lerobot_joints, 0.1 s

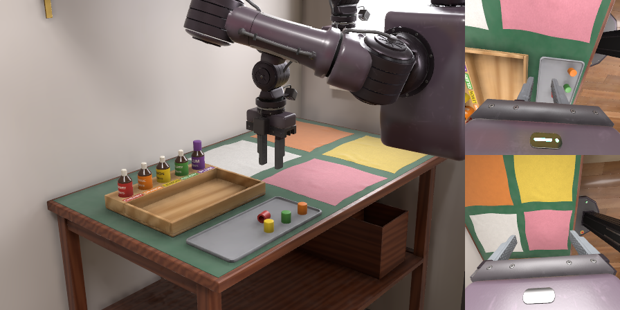R joints 150 42 -132 117 -74 38 -115, 420 -212 262, 0 0 -100, -100 -1 0, 110. L joints 112 33 -113 118 -72 11 84, 405 110 110, 1 0 -100, -100 -1 -1, 36. Torso joints 683. Base. Camera -446 1172 598, 64 -70 -33, -74 -67 -3
{"right_j1.pos": 150.4, "right_j2.pos": 41.5, "right_j3.pos": -132.4, "right_j4.pos": 117.4, "right_j5.pos": -73.5, "right_j6.pos": 38.2, "right_j7.pos": -115.4, "right_grip.pos": 100, "left_j1.pos": 112.4, "left_j2.pos": 33.1, "left_j3.pos": -113.2, "left_j4.pos": 118.1, "left_j5.pos": -72.0, "left_j6.pos": 11.0, "left_j7.pos": 83.7, "left_grip.pos": 33, "t1.pos": 683.5, "forward.pos": 0.0, "left.pos": 0.0, "turn_left.pos": 0.0}

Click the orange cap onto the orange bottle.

{"right_j1.pos": 150.4, "right_j2.pos": 41.5, "right_j3.pos": -132.3, "right_j4.pos": 117.3, "right_j5.pos": -73.6, "right_j6.pos": 38.3, "right_j7.pos": -115.5, "right_grip.pos": 100, "left_j1.pos": 112.3, "left_j2.pos": 34.6, "left_j3.pos": -113.3, "left_j4.pos": 126.8, "left_j5.pos": -71.0, "left_j6.pos": 8.4, "left_j7.pos": 90.3, "left_grip.pos": 33, "t1.pos": 682.4, "forward.pos": 0.0, "left.pos": 0.0, "turn_left.pos": 0.0}
